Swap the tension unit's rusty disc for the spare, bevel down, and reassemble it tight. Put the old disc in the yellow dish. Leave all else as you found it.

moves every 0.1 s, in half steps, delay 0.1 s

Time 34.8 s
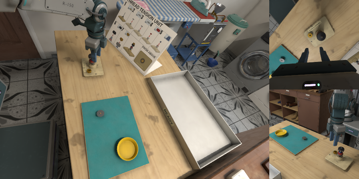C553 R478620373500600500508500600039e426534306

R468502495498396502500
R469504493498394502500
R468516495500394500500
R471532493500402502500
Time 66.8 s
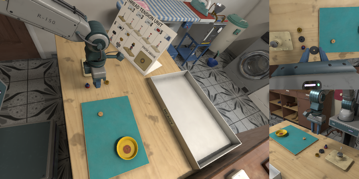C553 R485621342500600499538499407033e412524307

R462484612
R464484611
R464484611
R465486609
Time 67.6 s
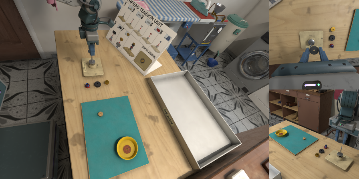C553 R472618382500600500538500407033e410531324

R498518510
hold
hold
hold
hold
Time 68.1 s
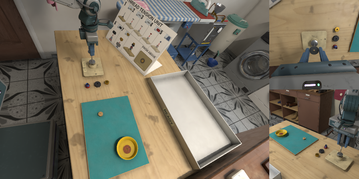C553 R471621383500600500538500407033e411532325

R500506498
R500514498
R500518498
R502514500
R502508500
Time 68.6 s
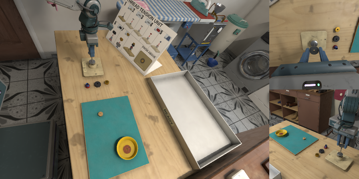C553 R471623383500600500538500407033e412532326

hold
hold
hold
R498514500
R498532500e501508513
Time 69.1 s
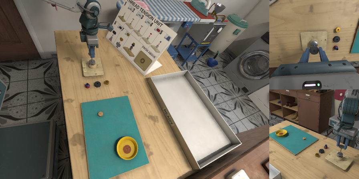C553 R472624383500600500538500407033e412533326

R500546500
R500548500
R500544500
R500536500
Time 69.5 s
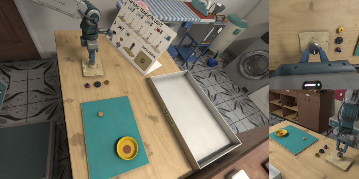C553 R471633383500600500538500407033e413536329

R500520500
hold
hold
R500500500
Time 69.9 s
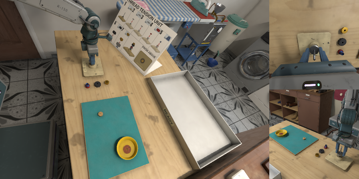C553 R471637383500600500538500407033e414536329

R500502500
hold
hold
R500502500500500500510
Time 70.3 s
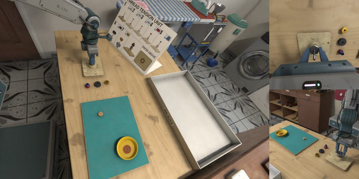C553 R471637383500600500538500407033e414536329

R500502500500500500509
hold
hold
R500486500
R500464500
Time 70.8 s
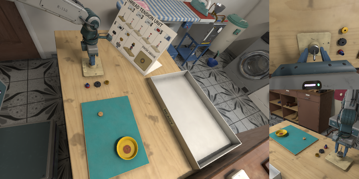C553 R471637383500600500538500407042e414536329

R500440498
R500430498
R499430494
R500434484
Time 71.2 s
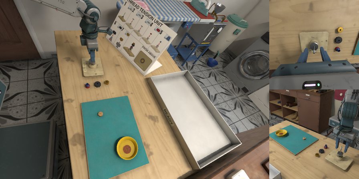C553 R472625383500600500538500407042e411532326

R500452457
R501482424
R500508400
R502520392
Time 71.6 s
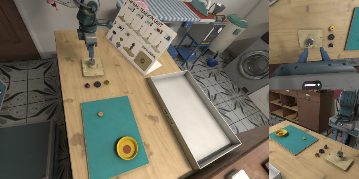C553 R472618372500600500538500407042e407526318

R501532398
R500552410
R500570430
R502584457
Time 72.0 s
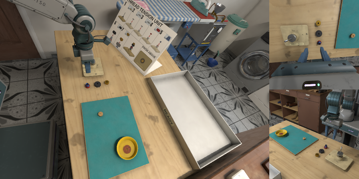C553 R472628351500600501538501407042e407523311

R501580480
R499566494
R500542500
R500520500
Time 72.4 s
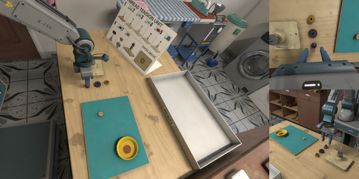C553 R472641349500600500538500407042e412527313

hold
hold
hold
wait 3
R500516500
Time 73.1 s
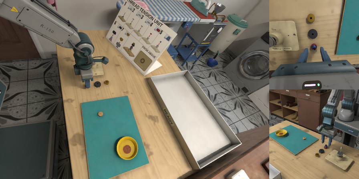C553 R472642349500600500538500407042e413527313

R500532500
R500540500
R500532502
R500520500
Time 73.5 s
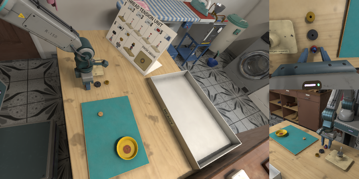C553 R472649349500600500538500407042e416530315

hold
hold
hold
R500500500500500500477
hold
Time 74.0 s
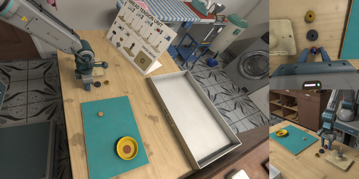C553 R472650349500600500538500407042e416530315

hold
hold
R500496500
R500474500
R500448500
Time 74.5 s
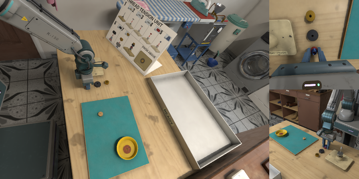C553 R472648349500600500538500407024e415529315

R498424500
R498414502
R500406510
R500404525
